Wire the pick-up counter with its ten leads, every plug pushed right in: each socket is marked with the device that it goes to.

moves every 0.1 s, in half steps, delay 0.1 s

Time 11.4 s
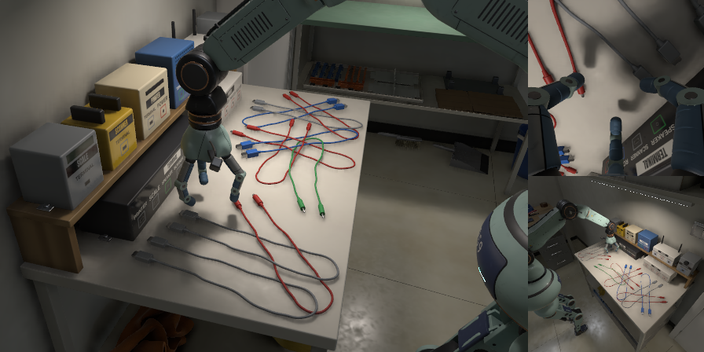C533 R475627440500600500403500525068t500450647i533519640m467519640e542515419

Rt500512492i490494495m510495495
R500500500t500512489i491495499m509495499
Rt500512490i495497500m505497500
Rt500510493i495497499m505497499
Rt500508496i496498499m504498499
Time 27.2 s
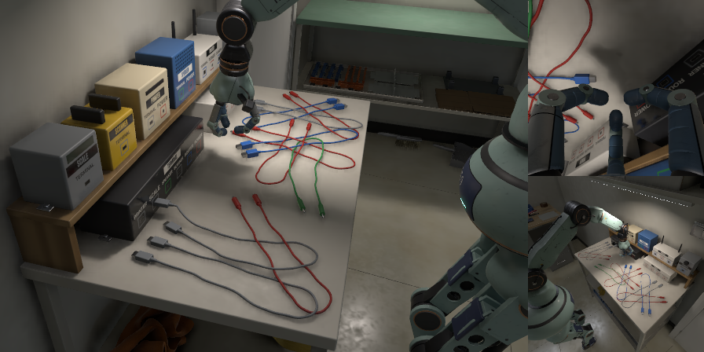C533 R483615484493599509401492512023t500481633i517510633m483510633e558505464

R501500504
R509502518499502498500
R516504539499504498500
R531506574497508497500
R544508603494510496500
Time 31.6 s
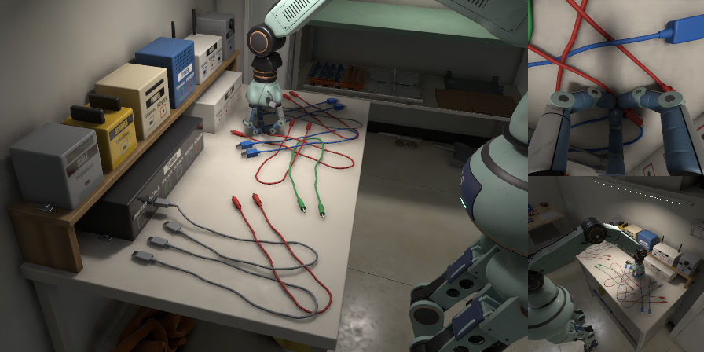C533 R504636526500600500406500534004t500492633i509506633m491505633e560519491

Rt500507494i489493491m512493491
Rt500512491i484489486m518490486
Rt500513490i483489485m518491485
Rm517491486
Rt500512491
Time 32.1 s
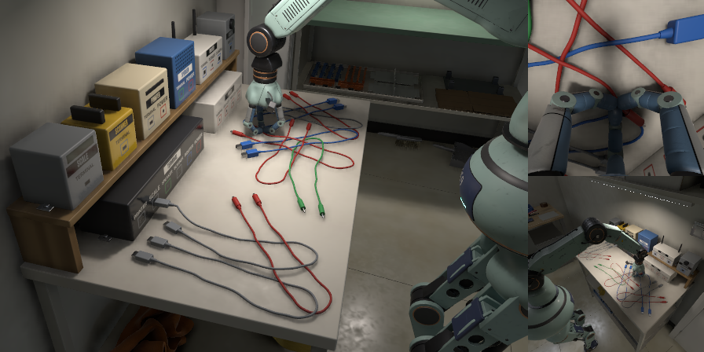C533 R504637526500600500406500534000t500493632i508505632m493503631e560519491

hold
hold
hold
R500502500
R500500500
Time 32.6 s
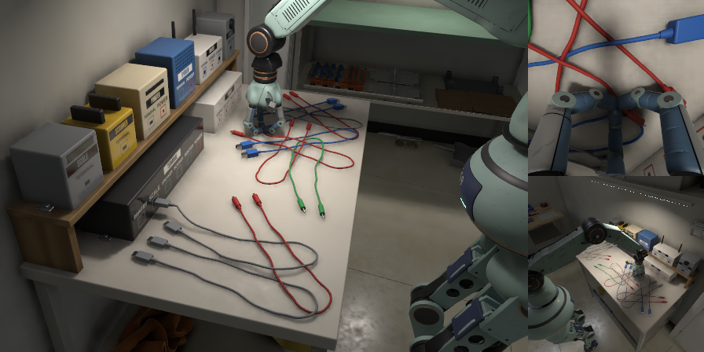C533 R504637526500600500406500534000t500493632i508505632m493503631e560519491

R502492499
R506482498
R510466498
R510458498
R506470498t500510492i485491488m515493489
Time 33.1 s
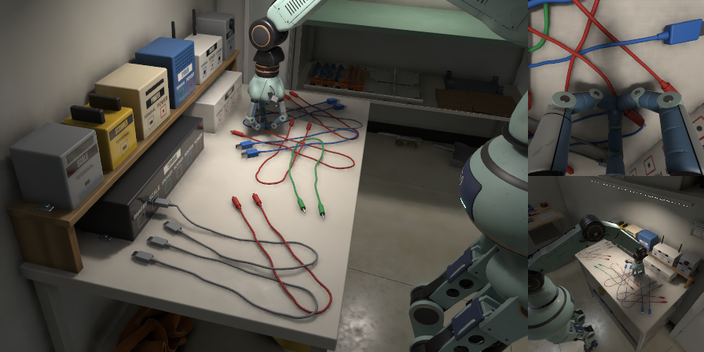C533 R505630525500600500406500534000t500493632i508505632m493503631e563513490

Rt500508494i488492491m512495492
hold
Rt500505496i492495494m508497495
R500500500
Rt500506496
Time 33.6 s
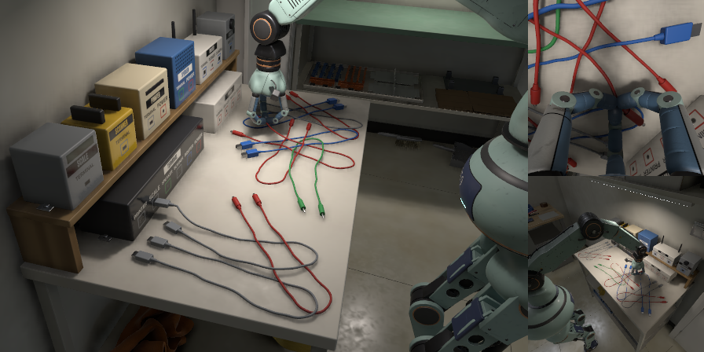C533 R505629525500600500406500534000t500492632i508505632m493503632e563512490

hold
R497498499500496500500t500509493i487493490m512495491
R494496494500490500500t500511491i485491487m515493488
R485500488500476500500
R472508482500462500500i485491487
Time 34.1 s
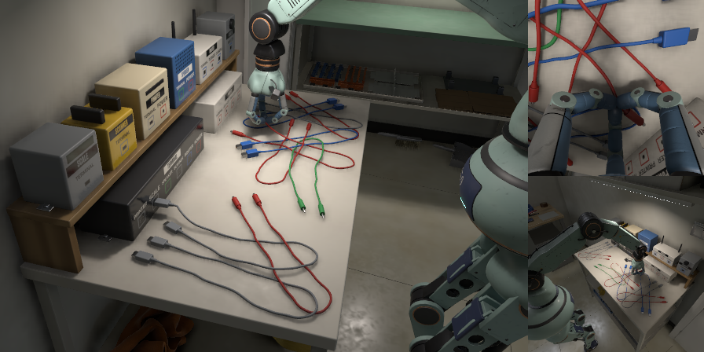C533 R504629524500600500403500525000t500493632i508505632m493503632e562513489

R457514488500462500500
R446516498500476500500
R451516505500490500500
R465512509
R481506505
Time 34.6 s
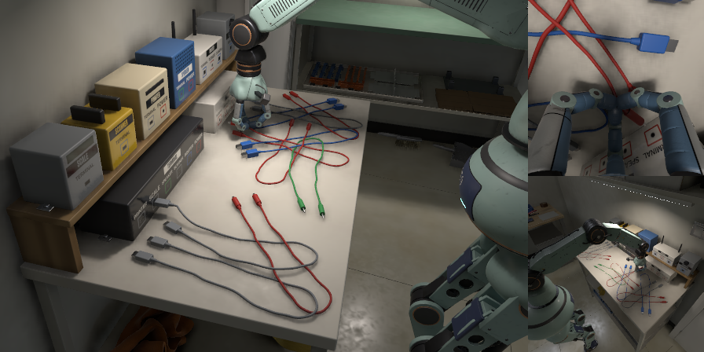C533 R492632524501600500400501506000t500493632i508505632m493503632e557524488

hold
hold
hold
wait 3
R496496501
R491490503
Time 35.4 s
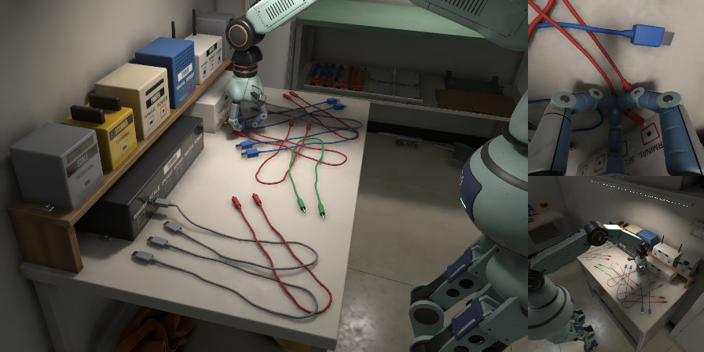C533 R491632524500600500400500506000t500493632i508505632m493503631e557525488

R491488503498502501500
R492490503
R496494501500502500500
R498498501
hold
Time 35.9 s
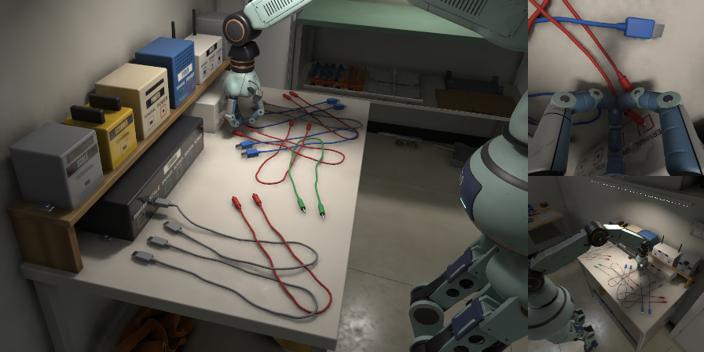C533 R489630524500600500400500507000t500493632i508505632m493503631e556526489

Rt500511491i484491487m515493488
Rt500512491i484490486m516492487
Rt500512490i483490485m516492486
R500502500t500513490m517492486
R497506503500502500500t500513489i482489484m517491485
R494508506501504502500t500514489i481489483m518491484
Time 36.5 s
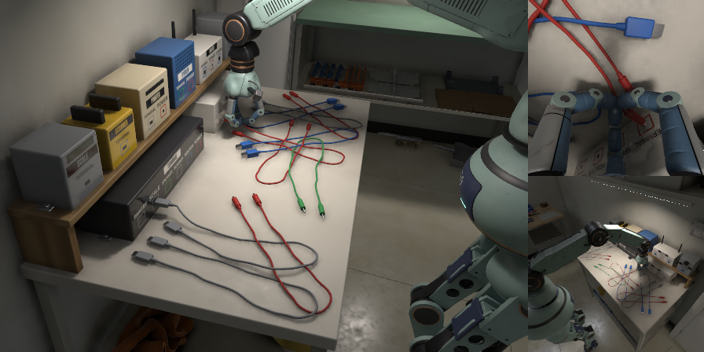C533 R489630524500600500400500507000t500493632i508505632m493503631e556527489

R494508506
R494504506t500511491i484491487m515493488
R495504504
R495506504
R495506504
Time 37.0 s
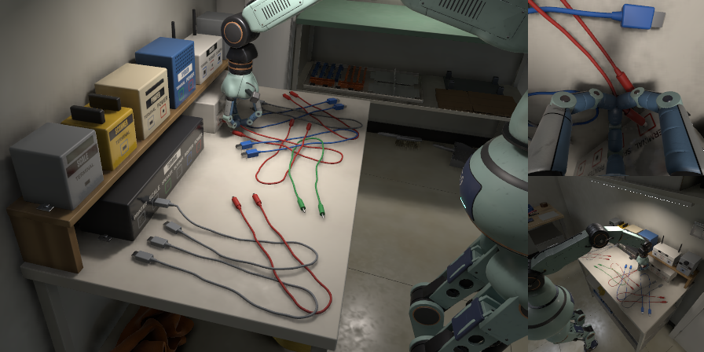C533 R488632526499600500400499509000t500493632i508505632m493502632e556530490

R495504504t500512490i483490485m516492486
Rt500515488i480489482m519491483
Rt500517486i477487478m522489479
Rt500519483i475486474m524488475
Rt500521480i473485470m526487471
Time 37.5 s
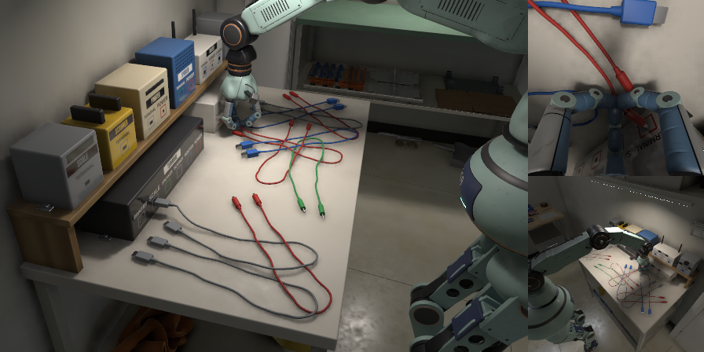C533 R487633526499600500400499509000t500493633i508504632m494502632e556531490

Rt500523478i471484466m528486467
R498496501499502504500
R496492501501504508500
R496492501502504510500t500523478
R494494500501504508500
R490494502
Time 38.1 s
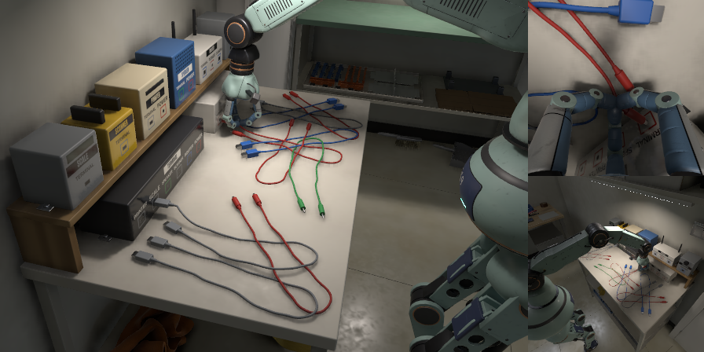C533 R487632527494600500401494511000t500493632i507504632m494502631e557526490

R488496502501500502500
R486498503
R484498502
R482500502
R481500505
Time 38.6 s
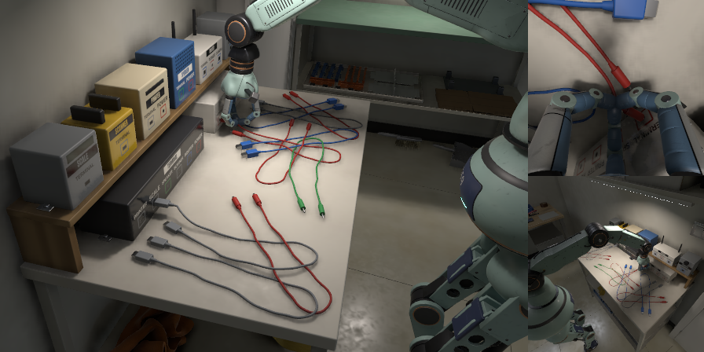C533 R486631527493600500401493512000t500493632i507503632m494502631e556528490

R481500505
R481500505
R480504503
R482502502
R482496502
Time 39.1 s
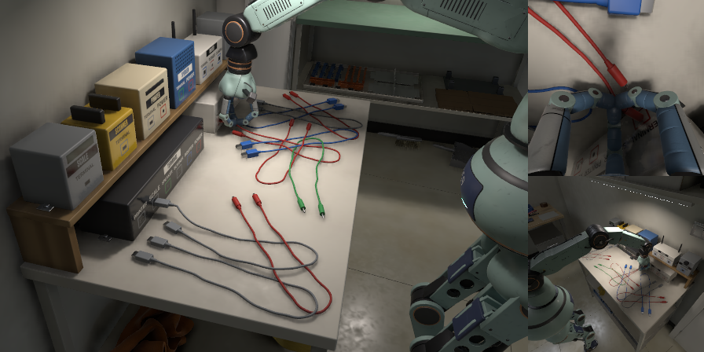C533 R485632527493600500401493512000t500491633i507501632m494500631e556530490

R484492502
R489494500
R496498499t500525477i472486465
R497498499
R499498498
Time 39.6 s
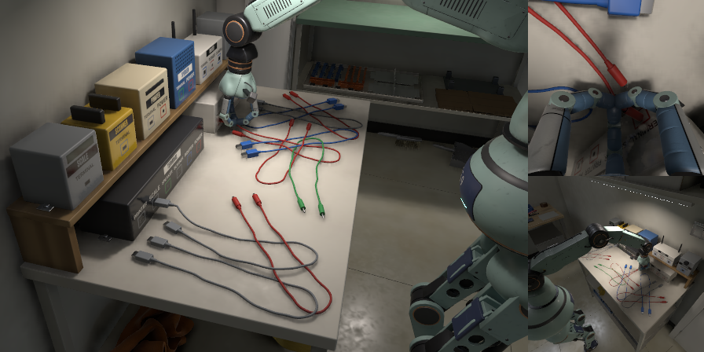C533 R485632527493600501401493512000t500492633i507502633m494501632e556528490

hold
R497498499
Rm527486467
hold
Rt500524477
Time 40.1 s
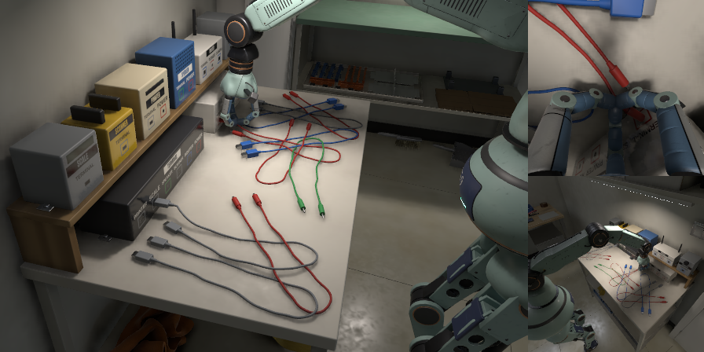C533 R486632527493600501401493512000t500493633i507503633m495502632e556527490

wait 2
Rt500521480i474486469m524487471
Rt500509490i486493485m512494486
Rt500494499i503503497m495504498
Rt500488501i510507500m489508501
Rt500487501i511508501m487509502
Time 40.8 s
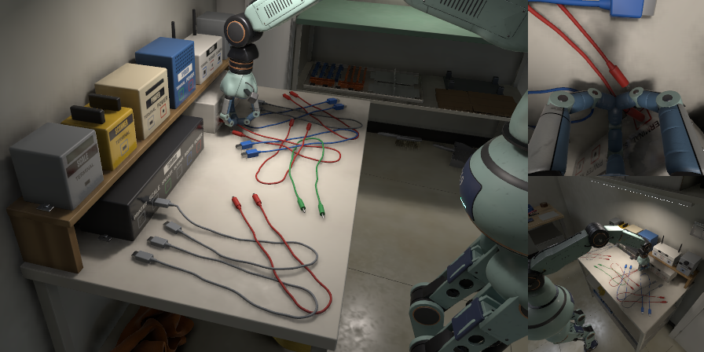C533 R485631527493600501401493512006t500488631i510505631m492504630e556527490

Rt500491501m489508503
Rt500498500i503502501m496503501
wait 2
Rt500501500
Rm500500501
hold
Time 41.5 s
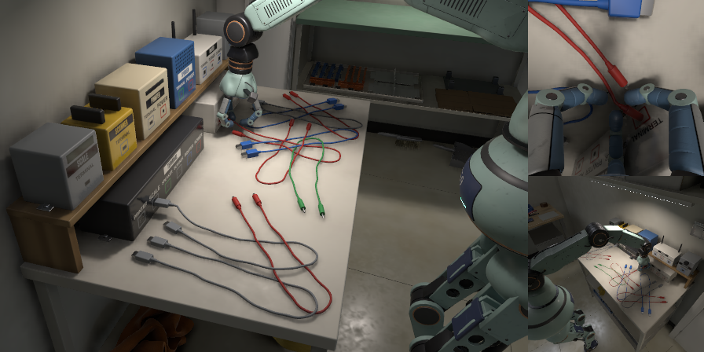C533 R485631527492600501401492512023t500481633i517510633m483510633e556527490

hold
R508492497m501500500
R518482496
R526464495
R533448492500502500500
R543444491499508498500
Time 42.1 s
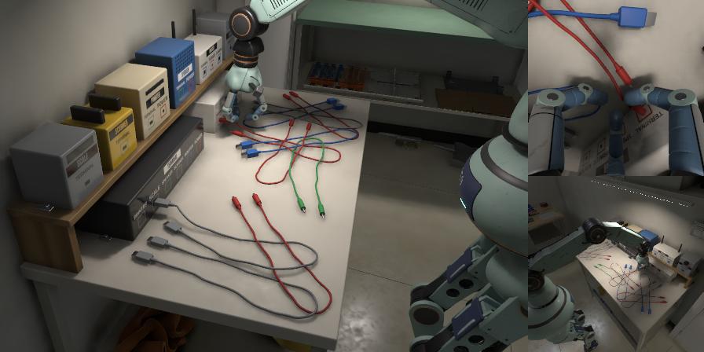C533 R490624526492600501401492512023t500481633i517510633m484510633e560517488

R553450493497516499500
R556468501497536497500
R558486507497554497500
R559500510496566495500
R558504513494570496500
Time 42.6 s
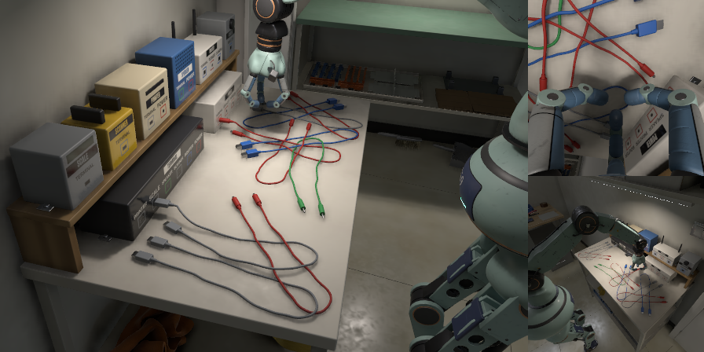C533 R506617526494600501413495549023t500481633i517510633m484510633e568503488

R559508515497572497500
R560508512497572497500
R560506512497572497500
R560508512499572496500
R558508513499572496500
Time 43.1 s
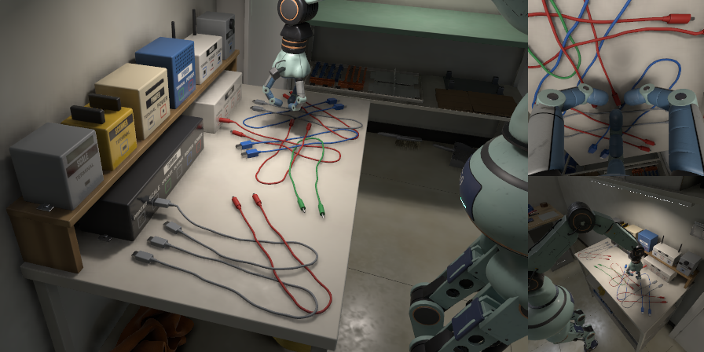C533 R522619529497600501465498594023t500481633i517510633m484510633e574497490

R553512512499566496500
R545524511499554496500
R530536506499536498500
R516534503499520498500
R507528502
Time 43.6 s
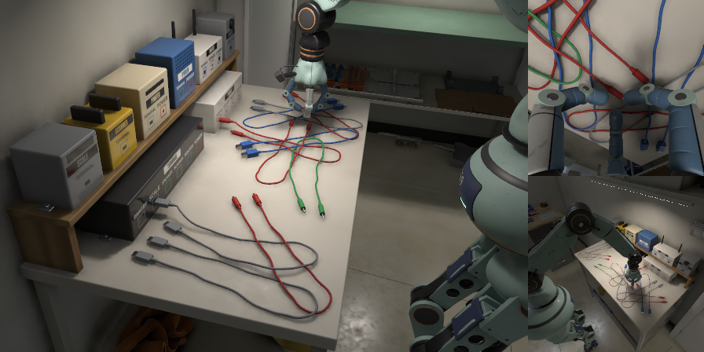C533 R533626531500600500507500600023t500481633i517510633m484510633e576498494

R500514500
hold
R500500500
hold
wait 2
R487506498t500502499i497498499m503498498
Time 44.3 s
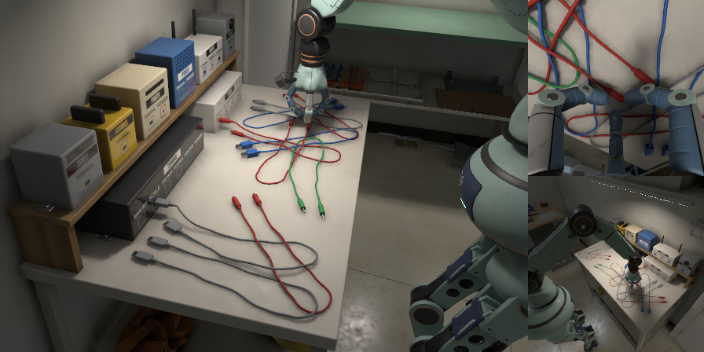C533 R533628532500600500507500600023t500481633i517510633m484510633e575499494

R474516499500498500500t500507496i491494494m510494493
R461524499500496500500t500503498i496498497m504497497
R454530497501494502500t500508496i490494494m510494494
R467532497t500498503i503502504m496503504
R487530498t500497503i504502504m495503504
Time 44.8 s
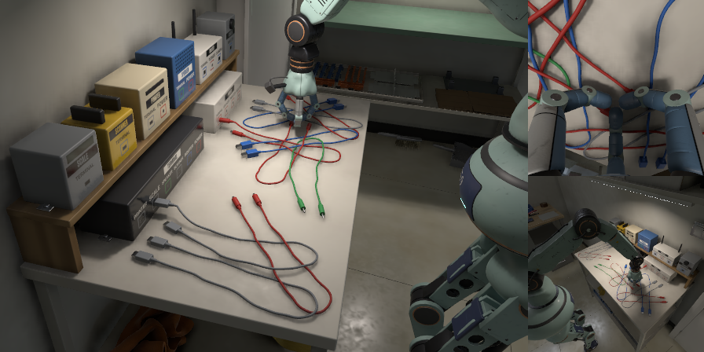C533 R524633531500600500504500600005t500488629i509505628m492504628e569507495

R497522499500500500500
R498514501
hold
hold
Rt500504501i497499501m503498501
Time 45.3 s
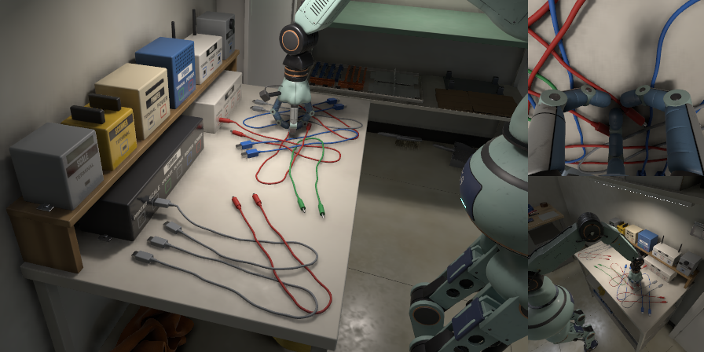C533 R523637531500600500504500600015t500484632i513507632m486508632e568509495

hold
Rt500504501i496498501m504498501
Rt500504501i496498501m504498501
Rt500504501i496498501m504498501
Rt500504500i496498500m504498500
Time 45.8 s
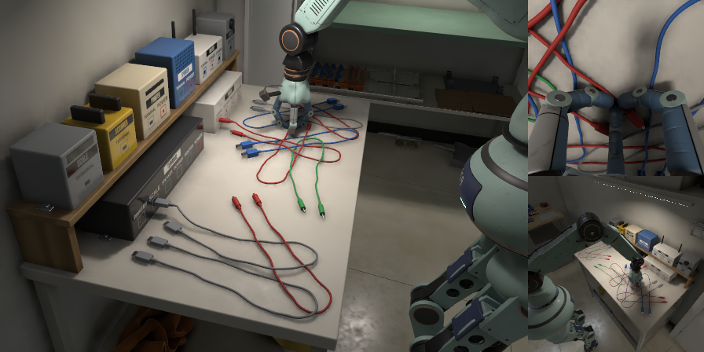C533 R523637531500600500504500600006t500489632i509506632m491505632e568509495

Rt500499500i496497500m505498500
Rt500499500i500499500m505498500
Rm505498500
Rt500504498i495497497m504499497
Rt500509494i488494491m510495491
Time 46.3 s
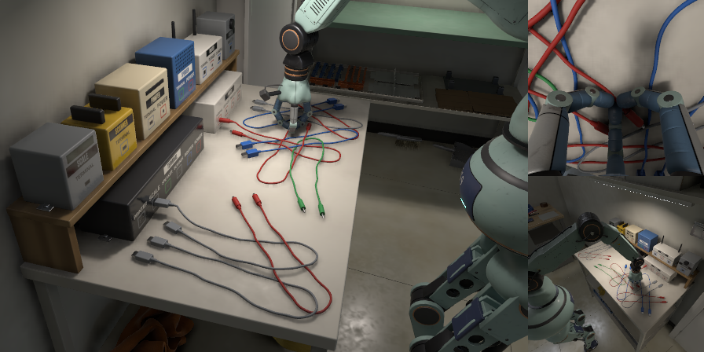C533 R523637531500600500504500600004t500488633i509505633m493503633e569509495

Rt500513490i482491485m515492485
Rt500514490i482490484m517491484
Ri483491485m517492485
R502506499
hold
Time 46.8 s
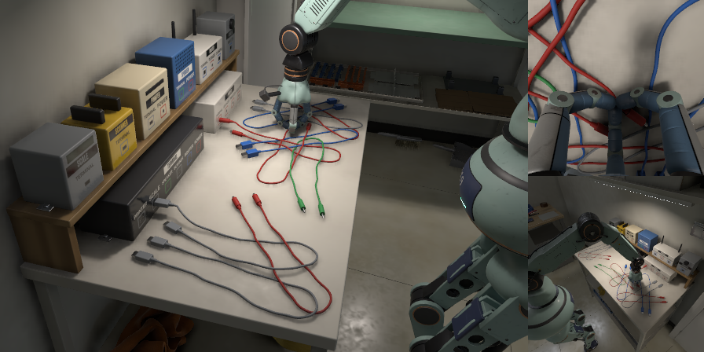C533 R523637531500600500504500600001t500491631i508504632m493503632e568509495

R502504499
R502502499
R501496497
R502488495
R500474494
